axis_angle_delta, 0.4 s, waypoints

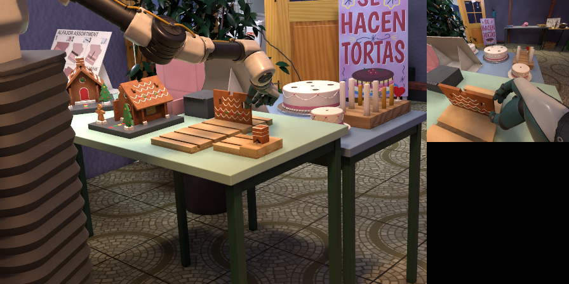R 477 -568 90, 31 54 -79, 88 -47 3, 25, tips 15 27 124, 24 66 126, 7 66 125, -10 40 66, -22 39 59. Base. Camera -1359 -1032 536, 91 30 -29, 29 -95 -7

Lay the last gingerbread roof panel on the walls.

position: 0.9 1.2 -1.8; rotation: -0.93 -0.18 -0.31 0.1; gripper: 1.1; thumb: 0.0 0.6 0.0; index: 0.0 -0.9 0.0; middle: 0.0 -0.8 0.0; ring: 0.0 0.0 0.0; little: 0.0 0.0 0.0
base: 0.0 0.0 0.0
